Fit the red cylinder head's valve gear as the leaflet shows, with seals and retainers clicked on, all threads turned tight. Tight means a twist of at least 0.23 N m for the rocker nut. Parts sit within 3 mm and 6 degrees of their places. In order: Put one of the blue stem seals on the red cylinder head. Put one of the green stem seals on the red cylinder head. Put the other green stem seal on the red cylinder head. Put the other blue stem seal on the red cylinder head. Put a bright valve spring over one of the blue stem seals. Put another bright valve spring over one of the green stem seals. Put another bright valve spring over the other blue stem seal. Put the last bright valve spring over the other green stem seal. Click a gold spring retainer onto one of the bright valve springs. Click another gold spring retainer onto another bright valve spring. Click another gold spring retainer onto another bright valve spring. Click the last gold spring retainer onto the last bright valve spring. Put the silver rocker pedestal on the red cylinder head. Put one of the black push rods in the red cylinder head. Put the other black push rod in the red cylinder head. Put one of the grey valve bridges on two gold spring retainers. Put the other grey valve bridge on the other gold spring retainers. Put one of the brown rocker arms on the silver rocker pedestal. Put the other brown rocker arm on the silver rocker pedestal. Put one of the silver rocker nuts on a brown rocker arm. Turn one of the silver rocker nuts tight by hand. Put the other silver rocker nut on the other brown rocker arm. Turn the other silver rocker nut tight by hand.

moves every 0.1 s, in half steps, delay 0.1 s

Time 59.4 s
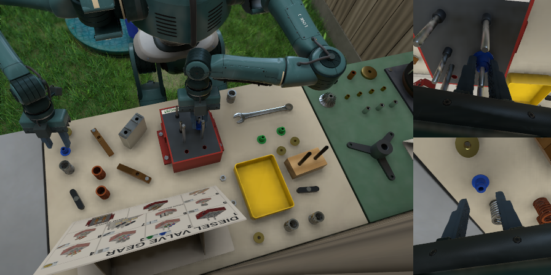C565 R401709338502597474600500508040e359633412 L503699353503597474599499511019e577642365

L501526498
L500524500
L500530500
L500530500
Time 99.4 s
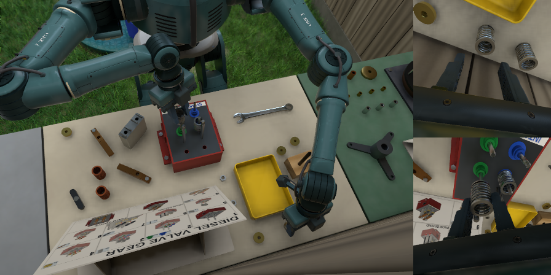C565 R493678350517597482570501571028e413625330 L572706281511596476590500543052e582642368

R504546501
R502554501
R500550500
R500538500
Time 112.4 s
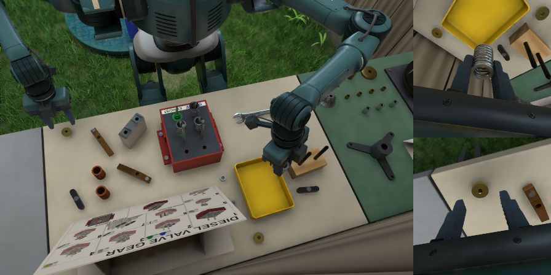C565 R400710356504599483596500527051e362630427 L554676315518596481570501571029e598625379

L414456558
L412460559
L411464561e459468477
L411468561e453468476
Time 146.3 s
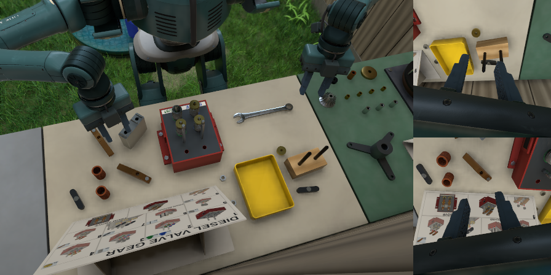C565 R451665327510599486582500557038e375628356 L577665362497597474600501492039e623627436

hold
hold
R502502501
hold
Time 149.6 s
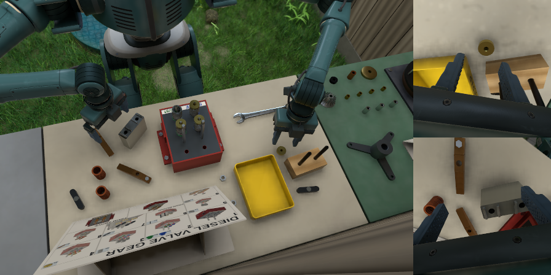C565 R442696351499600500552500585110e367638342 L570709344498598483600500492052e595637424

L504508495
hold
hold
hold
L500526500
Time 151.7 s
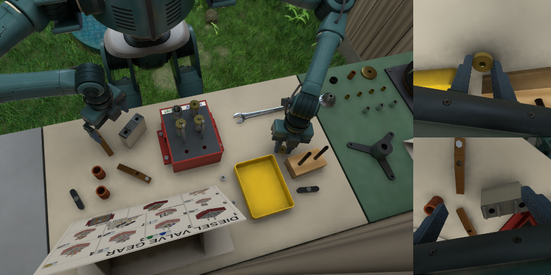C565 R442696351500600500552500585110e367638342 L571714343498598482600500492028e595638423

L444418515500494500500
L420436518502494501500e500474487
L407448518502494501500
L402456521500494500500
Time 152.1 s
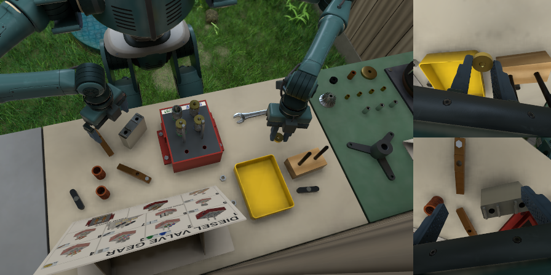C565 R442696351500600500552500585110e367638342 L560699346499598482600500495028e595635422

L399460522500494500500
L399460522502494501500
L398462522502494501500
L398464522500494500500
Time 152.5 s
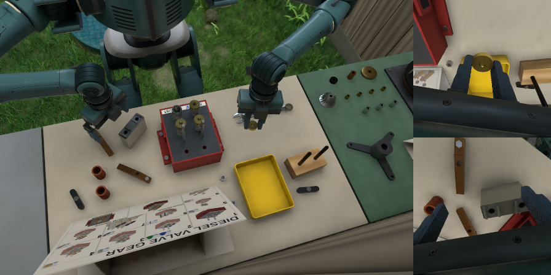C565 R442696351500600500552500585110e367638342 L539690351500598483600500499028e592631414

L397466524
L397470524499496502500e457474427
L393474522499494502500e445472419
L393484522502494501500e432480413
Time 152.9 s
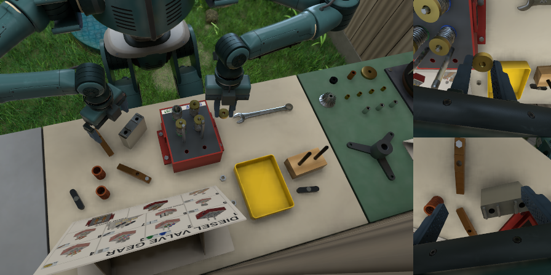C565 R442696351500600500552500585110e367638342 L518683356501598482600500503028e585627399

L395492523502494501500e426482418
L399504522499494502500
L411512519499494502500
L440512513
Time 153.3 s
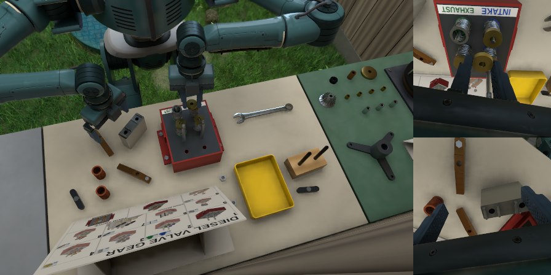C565 R442696351500600500552500585110e367638342 L493681361502598483600500508028e565623378

L471508506500498500500
L491504502
hold
hold
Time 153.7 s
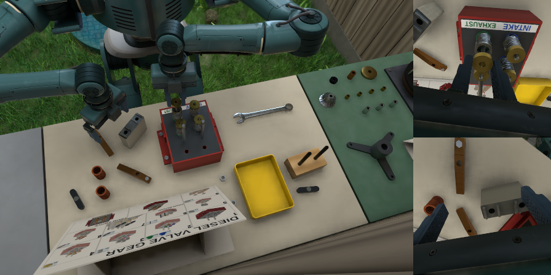C565 R442696351500600500552500585110e367638342 L487683363502598483600500510028e561623375

hold
hold
hold
L502500501
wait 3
L501506498
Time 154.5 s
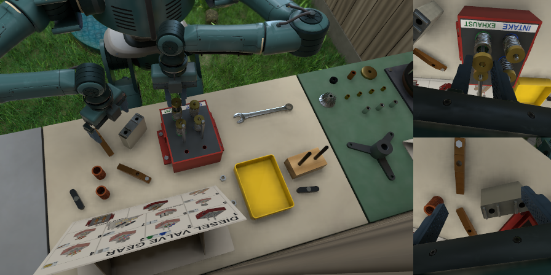C565 R442696351500600500552500585110e367638342 L487683363502599483600500510028e561623375

L499514496
L499522496
L499522498
L500514500
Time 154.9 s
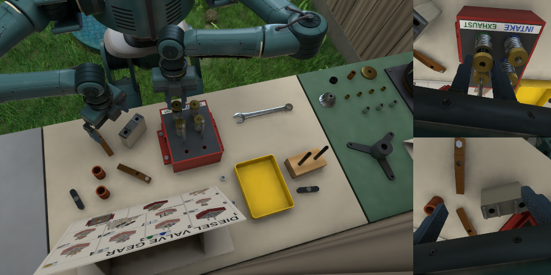C565 R442696351500600500552500585110e367638342 L487686362502599483600500510028e561625375

hold
hold
hold
L500508500
L500518500
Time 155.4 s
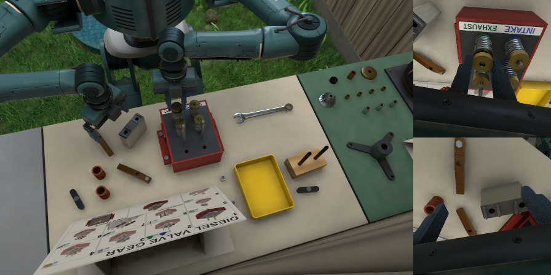C565 R442696351500600500552500585110e367638342 L487688362502599483600500510028e561626375

L501522498
L501522498
L501526498
L501532498
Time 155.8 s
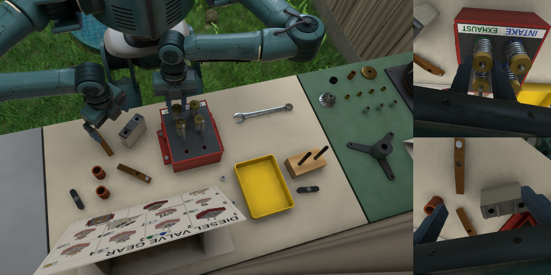C565 R442696351500600500552500585110e367638342 L487690362502598482600500510028e561628375

L501532498
hold
hold
L501512498
L501496498
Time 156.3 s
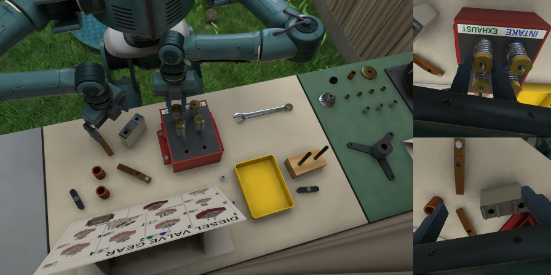C565 R442696351500600500552500585110e367638342 L487690362502598482600500510028e561628375

L501492498
hold
hold
hold
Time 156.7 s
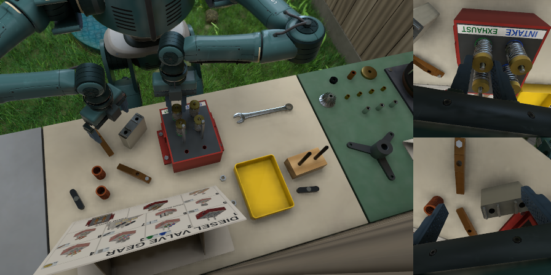C565 R442696351500600500552500585110e367638342 L487690362502599483600500510028e561628375

L501492498498500499511
hold
hold
hold
R504500501 L504496501
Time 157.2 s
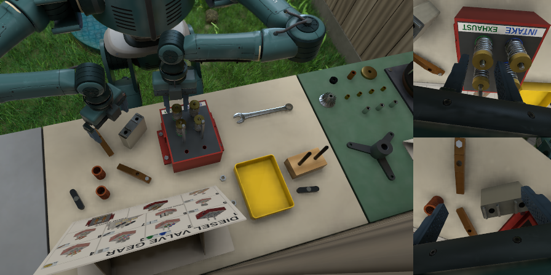C565 R442696351500600500552500585110e367638342 L487689362502598483600500510039e561627375

R525500507 L518468501502500501500
R548500512 L540440499
R556500515 L573452494502500501500
R550500513 L600480488504500501493
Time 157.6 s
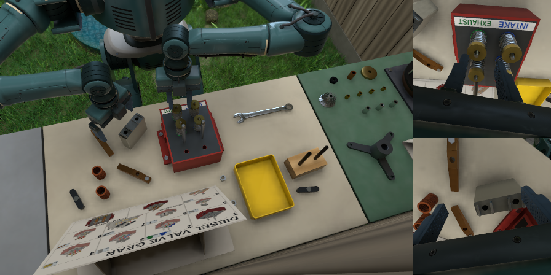C565 R447696353500600500552500585110e373639339 L491683362502599483600500510039e565624378

R533500508 L611498483
R517500505 L612502481504500501500
L609506476
R502500501 L609508472502500499500e546510576
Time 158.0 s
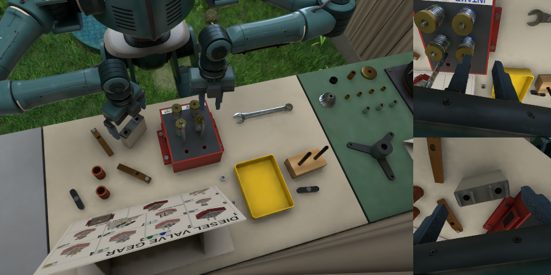C565 R455696355499600500552500585110e382640335 L513680358501599486600501510032e583626396

L608508465502500499500e534502567
L606508460e524504553
L604510458502500499500
L601510455
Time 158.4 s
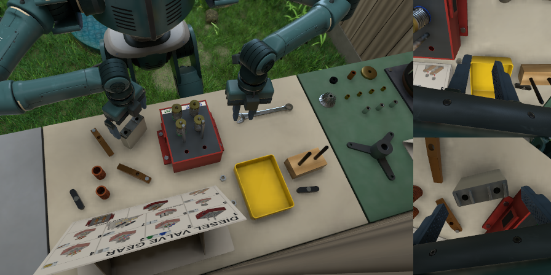C565 R455696355500600500552500585110e382640335 L536682351501599487600501510032e591628410

L600510451502500501500
L599508448502500501500
L598508446
L598506446502500499500
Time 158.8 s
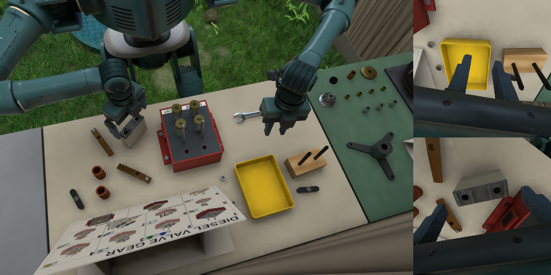C565 R455696355500600500552500585110e382640335 L558684341500599489600501510032e592630414

L599506446
L591504452502500501500
L557502471
L520498489
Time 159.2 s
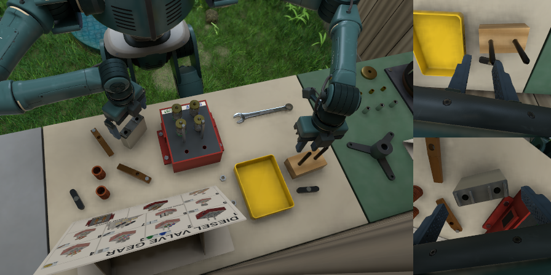C565 R455696355500600500552500585110e382640335 L579686330500600492600501510032e590631409

L501498498
hold
hold
hold
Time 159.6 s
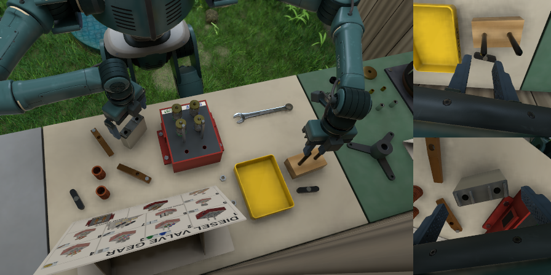C565 R455696355500600500552500585110e382639335 L581685329500600491600501510032e590631408

L498500499
hold
hold
L498500499
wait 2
R499520498
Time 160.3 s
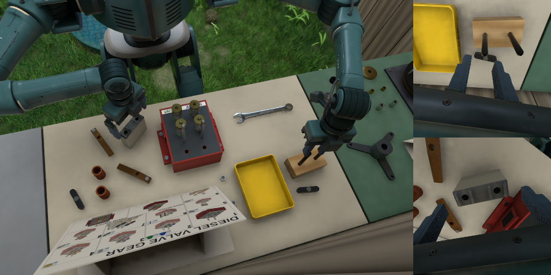C565 R455696355500600500552500585110e382640335 L581685328500600491600501510032e590631408

R499540496
R499556496
R501558498
R499538502
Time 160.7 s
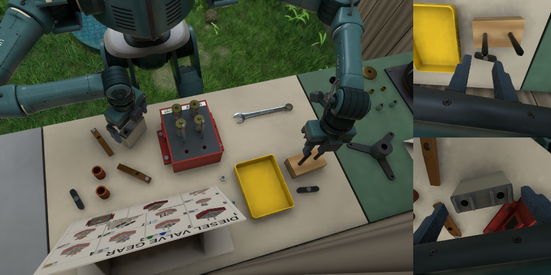C565 R455703354500600500552500585110e382643335 L581685328500600491600501510032e590631408

hold
hold
R500500500500500500468
hold
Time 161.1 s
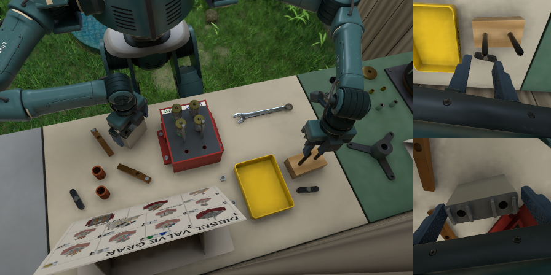C565 R455708354500600500552500585110e382646336 L581685328500600491600501510032e590631408

hold
hold
hold
hold
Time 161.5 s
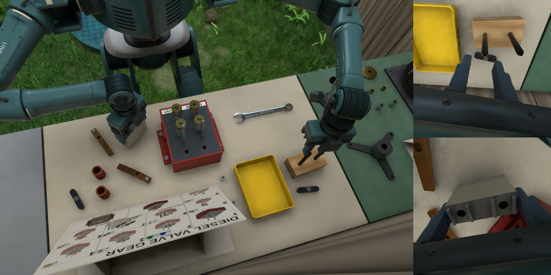C565 R455708354500600500552500585090e382646336 L581685328500600491600501510032e590631408

R500492500
R500452500
R505406497499502498500
R518386495499510498500
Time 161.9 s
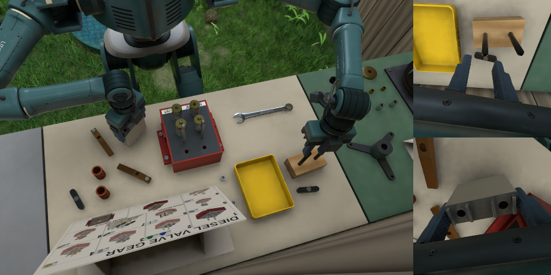C565 R455702354500600500552500585090e382644336 L581686328500600491600501510032e590631408

R531386493500520500500
R547394489499528502500
R561400485500530500500
R570406483500530500500e570442488
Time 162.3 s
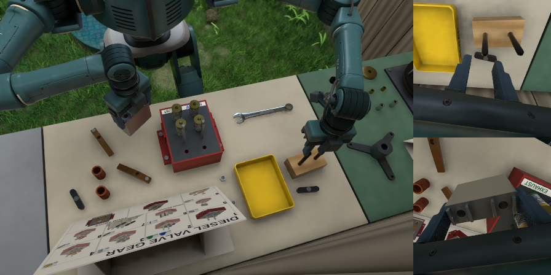C565 R463679352499600500565500576090e388633333 L581685328500600491600501510032e590631408

R574412482500532500500e575442493
R580420482498534499500e578446498
R585430479498536499500
R590450479500538500500
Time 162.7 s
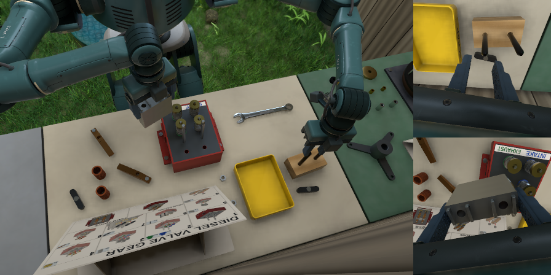C565 R481660348499600501583500555090e409619331 L581685328500600491600501510032e590631408

R590470479500538500500
R583494479498536499500
R572508482499532498500
R547512489501522498500
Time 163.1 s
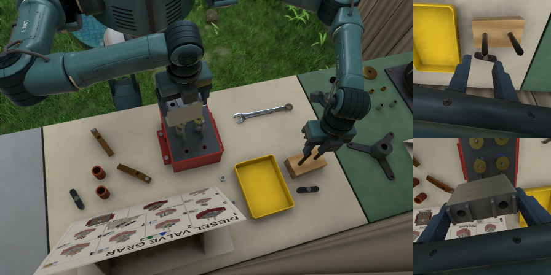C565 R497657345499600501594501534090e422616333 L581686328500600491600501510032e590631408

R523506494500512500500
R507502496
hold
R500498500
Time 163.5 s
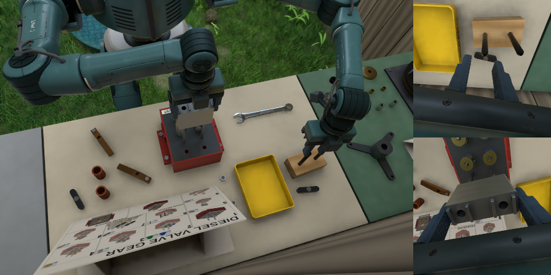C565 R502659343499600501597500526090e428616334 L581685328500600491600501510032e590631408

hold
R499498502
R497506503
R497516503
R497524503
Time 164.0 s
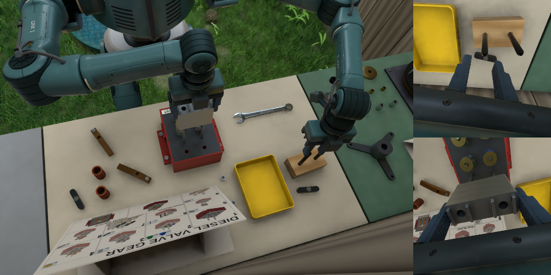C565 R502661344499600501596500526090e427617334 L581685328500600491600501510032e590631408

R499524502
R500514500
hold
hold
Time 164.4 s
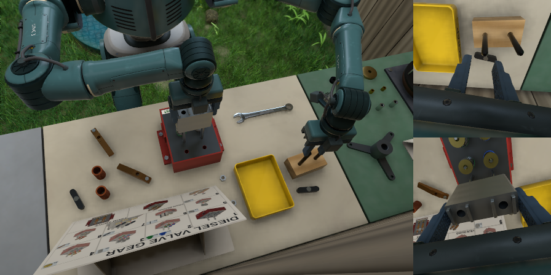C565 R502664344499600501596500526090e427619333 L581686328500600491600501510032e590631408

R499524502
R500552500
R500568500
R500566500
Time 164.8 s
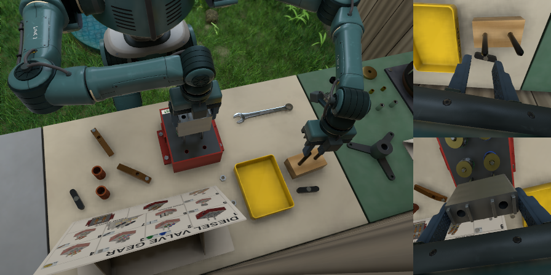C565 R502672344499600501596500526090e427622333 L581686328500600491600501510032e590631408

R499566502
R500562500
R500546500
R500526500
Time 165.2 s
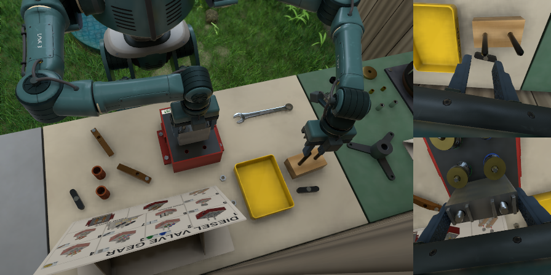C565 R502686344499600501596500526090e427630332 L581686328500600491600501510032e590631408

R499510502
hold
hold
R500504500499500502510
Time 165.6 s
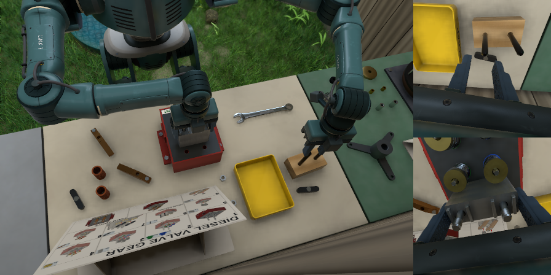C565 R502688344500600501597500526090e426632332 L581685328500600491600501510032e590631408

R500504500499500502509
hold
hold
R500492500 L500502500
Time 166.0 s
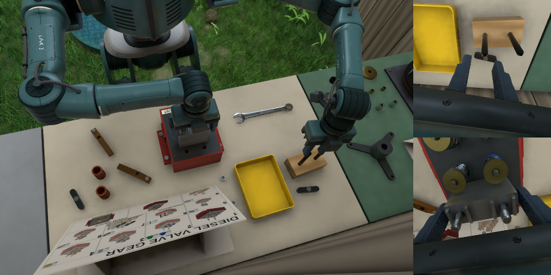C565 R502689344500600501597500526099e427632332 L581686328500600491600501510032e590631408

R500452500 L503518503501500498500
R494412498500498500500 L504536507
R465412483500494500500 L502550507
R434440468500490500500 L501552502500500500468
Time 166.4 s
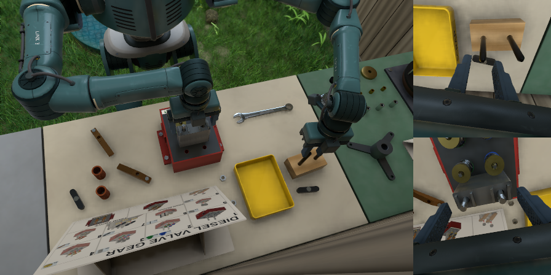C565 R501677344500600501596500527099e426627332 L582691329501600492600500510032e590632409

R409470454502488499500 L501534498
R400492451502488501460e397498494
R396506450500490500460e393502502
R398516451500490500460 L499500502
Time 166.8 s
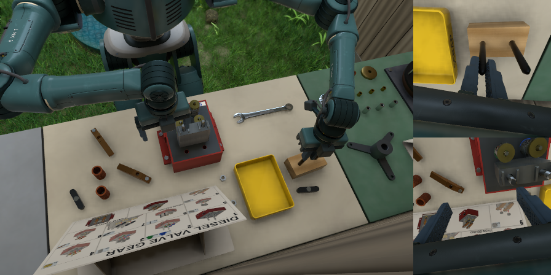C565 R479671332500600501593499536088e403624331 L582696329501600492600500509010e590635409

R400526451500490500460
R400532451499490502460 L500494500
R401536454499490502468 L500456500
R403542454499492502500 L494418500e499462502
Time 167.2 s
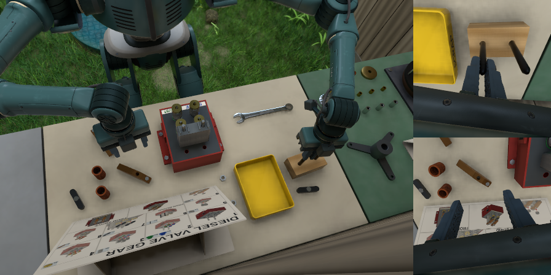C565 R460677323500600501591500542057e387627333 L582695329501600492600500510009e590635409

R407548456500492500500 L470412504500496500500
R409552456500492500500 L442432506500494500500
R411556457500492500500e440516534 L417454507500494500500
R413560457500490500500 L403470509500494500500
